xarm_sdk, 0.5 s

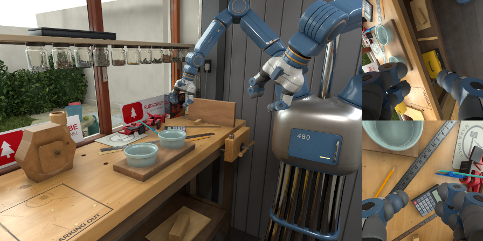R 251 -606 201, 22 -24 -95, 7 -96 26, 36, tips 0 -30 116, 15 29 117, -15 28 117. L 566 -114 320, -18 -52 -84, 27 79 -54, 36, tips 0 30 116, 15 -29 117, -15 -28 117. Camera 1233 47 441, -80 -53 -28, -55 83 0
right.set_servo_cartesian([251.4, -605.8, 200.7, 164.6, -11.0, 7.2])
right.set_gripper_position(270)
right.move_thumb(0.0, -30.3, 115.6)
right.move_index(15.1, 28.8, 117.0)
right.move_middle(-15.4, 28.4, 117.2)
left.set_servo_cartesian([566.0, -113.9, 319.9, -147.0, 0.1, 161.0])
left.set_gripper_position(270)
left.move_thumb(0.0, 30.4, 115.8)
left.move_index(15.2, -28.9, 117.1)
left.move_middle(-15.2, -28.4, 117.4)

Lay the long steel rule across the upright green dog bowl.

right.set_servo_cartesian([250.9, -605.7, 200.6, 164.6, -11.0, 7.2])
right.set_gripper_position(708)
right.move_thumb(0.0, -64.3, 118.2)
right.move_index(15.1, 62.7, 119.6)
right.move_middle(-15.4, 61.3, 119.8)
left.set_servo_cartesian([566.0, -114.0, 319.9, -147.0, 0.1, 161.0])
left.set_gripper_position(272)
left.move_thumb(0.0, 30.3, 115.9)
left.move_index(15.2, -28.6, 117.5)
left.move_middle(-15.3, -28.3, 117.4)
